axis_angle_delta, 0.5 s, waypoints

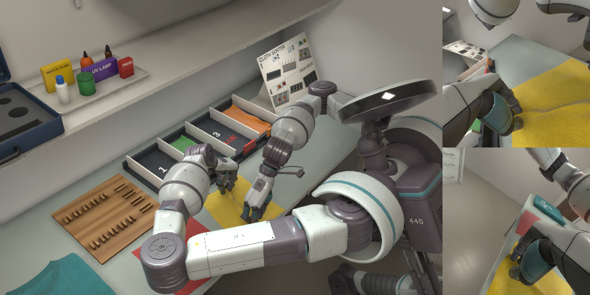R 412 173 40, 0 1 -100, -3 100 1, 12, tips 20 36 154, 30 68 154, 6 68 155. L 603 120 21, 0 -2 -100, -4 100 -2, 8, tips 21 -40 154, 30 -68 155, 6 -68 154. Base. Camera -143 965 1131, 53 -57 -63, -72 -69 2

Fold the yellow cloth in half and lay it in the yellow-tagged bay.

right position: 0.0 0.2 0.0; rotation: 0.91 0.03 -0.42 0.1; gripper: 2.5; thumb: -0.1 -1.7 0.1; index: 0.0 0.1 0.0; middle: 0.0 0.0 0.0
left position: 0.0 0.0 -0.1; rotation: -0.99 -0.12 -0.04 0.1; gripper: 0.7; thumb: 0.0 -0.1 0.0; index: 0.0 0.0 -0.1; middle: 0.0 0.0 0.1
base: 0.0 0.0 0.0
